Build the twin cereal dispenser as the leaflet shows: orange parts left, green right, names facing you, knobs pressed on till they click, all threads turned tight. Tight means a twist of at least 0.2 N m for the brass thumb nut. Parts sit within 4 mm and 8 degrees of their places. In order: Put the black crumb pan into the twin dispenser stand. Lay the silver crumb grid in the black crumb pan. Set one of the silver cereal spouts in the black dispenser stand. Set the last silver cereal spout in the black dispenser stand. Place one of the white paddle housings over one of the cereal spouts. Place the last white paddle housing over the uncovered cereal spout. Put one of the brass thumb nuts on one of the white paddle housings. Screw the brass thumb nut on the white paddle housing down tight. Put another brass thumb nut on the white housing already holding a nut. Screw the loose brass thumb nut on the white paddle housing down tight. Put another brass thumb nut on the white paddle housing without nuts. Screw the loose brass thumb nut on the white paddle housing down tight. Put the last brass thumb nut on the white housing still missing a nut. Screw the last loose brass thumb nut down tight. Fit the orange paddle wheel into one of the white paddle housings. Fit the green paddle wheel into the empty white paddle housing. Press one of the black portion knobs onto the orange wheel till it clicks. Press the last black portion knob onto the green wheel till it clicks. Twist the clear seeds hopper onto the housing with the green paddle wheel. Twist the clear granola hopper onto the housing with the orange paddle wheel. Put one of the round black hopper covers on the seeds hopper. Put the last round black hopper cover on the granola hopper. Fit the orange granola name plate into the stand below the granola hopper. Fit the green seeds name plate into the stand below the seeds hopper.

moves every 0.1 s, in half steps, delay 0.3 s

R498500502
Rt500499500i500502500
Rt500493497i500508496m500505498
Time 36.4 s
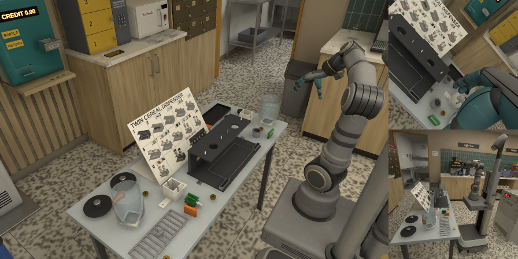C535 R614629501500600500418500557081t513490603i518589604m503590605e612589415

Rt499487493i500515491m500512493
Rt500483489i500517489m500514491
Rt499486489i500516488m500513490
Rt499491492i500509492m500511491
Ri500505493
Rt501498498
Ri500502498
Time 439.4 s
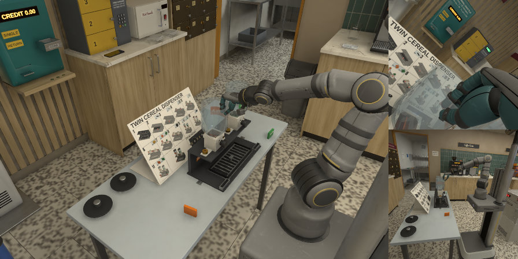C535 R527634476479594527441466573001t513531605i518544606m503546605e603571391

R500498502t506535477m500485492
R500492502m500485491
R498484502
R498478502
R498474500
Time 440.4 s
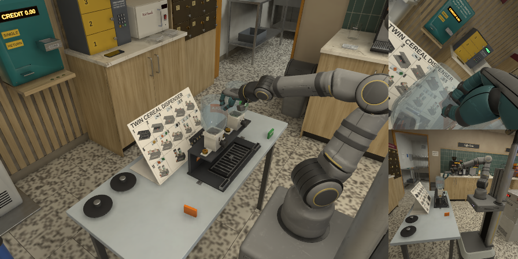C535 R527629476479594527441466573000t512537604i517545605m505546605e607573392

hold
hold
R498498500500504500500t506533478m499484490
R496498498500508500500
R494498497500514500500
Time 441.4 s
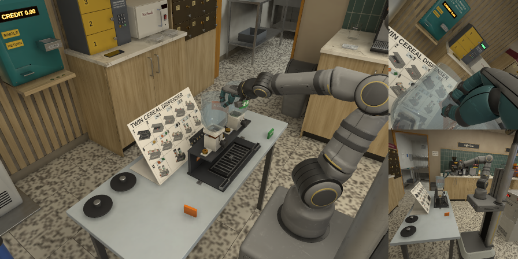C535 R527626476481594528448466578000t513537603i517545605m505546605e599569386

R484498497498540502500
R482496498500540502500
R482496500500540502500
R482498498500540500500
R484498499498540500500
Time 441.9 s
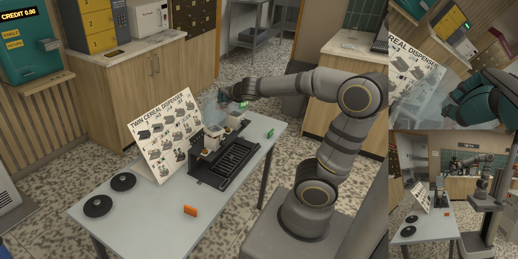C535 R524626475489594531473467590000t513537603i517545605m505546605e587566382

R484500501498540500500
R482500504498540502500
R482500504500540500500
R482500504498540500500
R482500506498540500500
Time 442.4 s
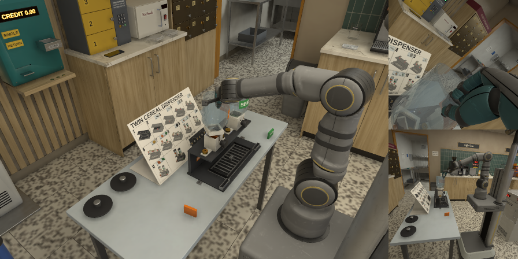C535 R520626475498595532502468595000t513537603i517545605m505546605e577566385

R483500508498540502500
R483500508500540500500t506533480i498475485m500483490
R485502509500540500500
R485502509500540500500
R487502511498540500500t506533479m501485491e433528520
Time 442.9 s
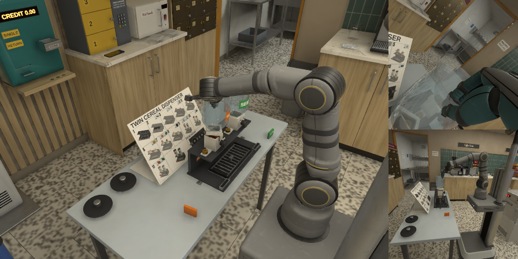C535 R517626475507595530533470590000t513537603i517545605m505546605e564568389

R487502511498540500500
R487502511498538500500
R487502511500536500500
R491502511500530500500
R493502509500524500500
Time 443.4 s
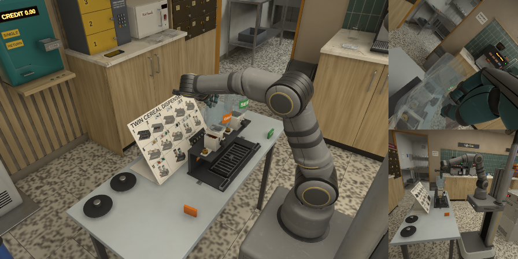C535 R513627477516596524559471575000t514536604i518545605m504545605e549574394

R497500508500518500500
R499500506500512500500
R498498504500506500500
hold
hold
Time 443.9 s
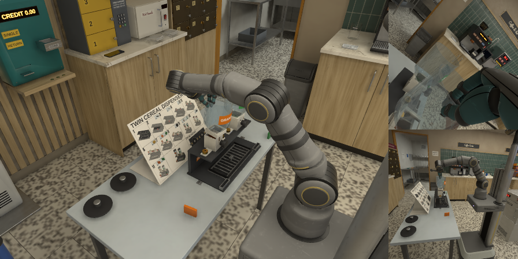C535 R512627479520596520574471561000t514536604i518545605m504545605e542580399

hold
R502500500500496500500
R502500500498492502500
R502498500498488502500t504533479
R502498502498486502500
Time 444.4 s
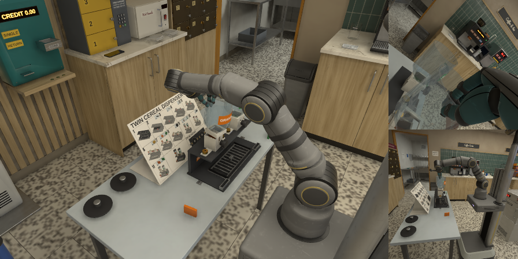C535 R512627479521596520575472560000t514536604i518545605m504545605e542581399

R502498502498486502500
R502498502498488502500
R502498500498492500500
hold
hold
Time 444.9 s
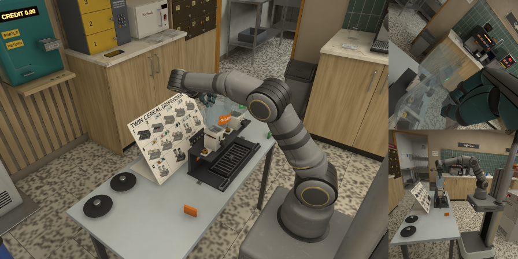C535 R512628479517597520569474568000t513536604i518545605m504545605e545578398

hold
R502502502500500502500
R502504502
R502506502
R500506502
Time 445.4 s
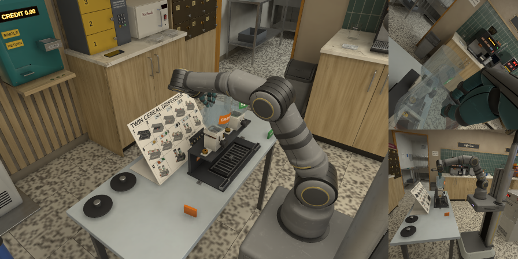C535 R512627479516597520567474570000t513536604i518545605m504545605e546577397

R498506500
R494506499
R486508497502500496500
R482512498503500490500
R482516498503500488500
